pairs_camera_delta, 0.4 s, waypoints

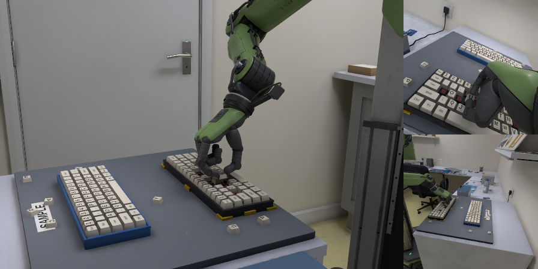R 38 84 862, 8 99 7, -90 10 -42, 4, tips 18 32 107, 18 59 109, 7 44 68, -10 41 61. Base. Camera 364, 1 -96 -28

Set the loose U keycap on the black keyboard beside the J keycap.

position x=+1 y=+9 z=+2 rotation rx=-0.1 ry=+0.1 rz=+0.0 grip=-4 thumb thumb_x=+0 thumb_y=+3 thumb_z=-2 index index_x=+1 index_y=-3 index_z=-2 middle middle_x=+0 middle_y=-1 middle_z=+1 ring ring_x=+0 ring_y=-1 ring_z=+2 | base forward=+0 left=+0 turn_left=+0.0
